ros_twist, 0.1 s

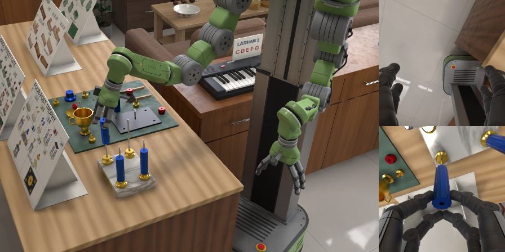R 628 -352 985, 24 -24 -94, 68 73 -1, 20, tips 18 -18 147, 18 19 146, -18 7 146, -18 -4 146. L 384 252 908, 0 0 -100, 0 -100 0, 126, tips 18 74 147, 18 -74 147, -18 -74 147, -18 74 147. Base. Camera 1532 731 1956, -65 -49 -58, -63 78 4

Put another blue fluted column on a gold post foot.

right_twist: {linear: {x: -0.004, y: 0.002, z: -0.141}, angular: {x: 0.00, y: 0.00, z: 0.00}}
right_gripper: {position: 0.006}
right_thumb: {thumb_x: 0.000, thumb_y: 0.000, thumb_z: 0.000}
right_index: {index_x: 0.000, index_y: 0.000, index_z: 0.000}
right_middle: {middle_x: 0.000, middle_y: 0.000, middle_z: 0.000}
right_ring: {ring_x: 0.000, ring_y: 0.000, ring_z: 0.000}
left_twist: {linear: {x: 0.000, y: 0.000, z: 0.000}, angular: {x: 0.00, y: 0.00, z: 0.00}}
left_gripper: {position: 0.126}
left_thumb: {thumb_x: 0.000, thumb_y: 0.000, thumb_z: 0.000}
left_index: {index_x: 0.000, index_y: 0.000, index_z: 0.000}
left_middle: {middle_x: 0.000, middle_y: 0.000, middle_z: 0.000}
left_ring: {ring_x: 0.000, ring_y: 0.000, ring_z: 0.000}
cmd_vel: {linear: {x: 0.000, y: 0.000}, angular: {z: 0.00}}
